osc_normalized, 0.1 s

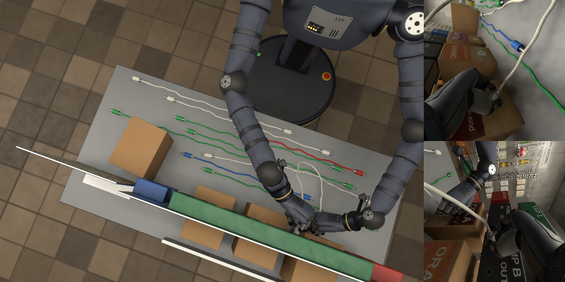R 740 126 244, 72 24 -65, -9 96 25, 4, tips 21 33 123, 16 58 124, 7 45 62, -10 43 56, -22 42 51. L 728 231 53, 61 -4 -79, 7 100 0, 3, tips 19 -34 124, 17 -59 125, 7 -45 63, -10 -43 56, -22 -42 51. Base. Camera 735 -137 1345, -15 -7 -99, -34 94 -2

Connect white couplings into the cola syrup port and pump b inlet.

[-0.023, -0.001, 0.005, 0.000, 0.001, -0.017, 1.00, 0.000, 0.000, 0.000, 0.000, 0.000, 0.000, 0.000, 0.000, 0.000, 0.000, 0.000, 0.000, 0.000, 0.000, 0.000, -0.024, -0.001, 0.005, 0.000, 0.000, 0.019, 1.00, 0.000, 0.000, 0.000, 0.000, 0.000, 0.000, 0.000, 0.000, 0.000, 0.000, 0.000, 0.000, 0.000, 0.000, 0.000, 0.003, 0.000, -0.001]
